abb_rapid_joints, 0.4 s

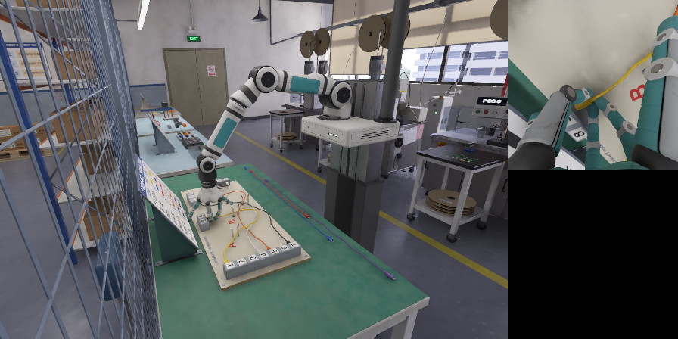R joints 3 71 75 0 35 -101, 663 -31 838, -2 0 -100, -14 99 0, 11, tips 0 -15 147, 113 -37 129, 7 9 148, -8 11 147, -97 -32 141. Torso joints 856. Base. Camera 883 986 1443, -36 -86 -36, -92 40 -4
MoveAbsJ [3.0,70.7,74.9,0.0,35.2,-101.0], vmax, fine, tool0;
g_MoveTo 10.7;
Set_thumb [0.0,-14.8,147.2];
Set_index [112.8,-36.6,129.2];
Set_middle [6.7,8.7,147.7];
Set_ring [-8.3,11.5,146.8];
Set_little [-97.2,-31.9,140.7];
Set_torso [855.9];
Set_base [0.0,0.0,0.0];

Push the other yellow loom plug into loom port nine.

MoveAbsJ [2.9,72.2,70.9,-0.1,37.0,-100.8], vmax, fine, tool0;
g_MoveTo 2.0;
Set_thumb [0.0,12.1,128.7];
Set_index [107.6,-35.1,133.9];
Set_middle [-8.6,-12.2,129.7];
Set_ring [5.8,-8.2,131.8];
Set_little [-102.3,-33.3,137.3];
